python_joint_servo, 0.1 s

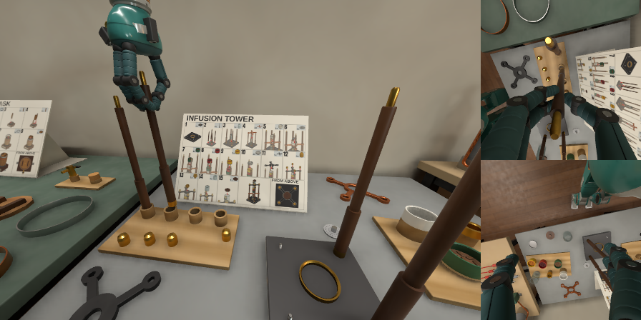R joints 20 124 20 127 -45 92 137, 250 -302 1164, 0 -1 -100, 0 100 -1, 126, tips 0 -75 146, 12 74 147, -12 74 147. L joints 103 74 -85 94 -74 89 34, 483 295 1054, -1 1 -100, 99 -11 -1, 4, tips 0 12 144, 12 -10 146, -12 -9 146. Torso joints 483. Base. Head 15 23. Camera 198 25 1074, 89 24 -39, 27 -96 0
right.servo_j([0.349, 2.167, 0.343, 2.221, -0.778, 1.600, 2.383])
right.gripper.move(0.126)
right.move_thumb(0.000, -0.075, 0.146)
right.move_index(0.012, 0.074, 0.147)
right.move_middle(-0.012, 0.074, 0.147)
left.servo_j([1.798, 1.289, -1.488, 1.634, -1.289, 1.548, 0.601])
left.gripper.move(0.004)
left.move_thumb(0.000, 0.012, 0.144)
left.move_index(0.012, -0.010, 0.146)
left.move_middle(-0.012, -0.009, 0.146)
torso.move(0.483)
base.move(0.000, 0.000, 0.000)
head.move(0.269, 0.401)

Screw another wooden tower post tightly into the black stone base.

right.servo_j([0.360, 2.160, 0.342, 2.222, -0.779, 1.608, 2.388])
left.servo_j([1.884, 1.266, -1.498, 1.688, -1.232, 1.580, 0.783])
left.gripper.move(0.000)
left.move_thumb(0.000, -0.004, 0.136)
left.move_index(0.012, 0.005, 0.139)
left.move_middle(-0.012, 0.001, 0.141)
torso.move(0.482)
head.move(0.268, 0.401)
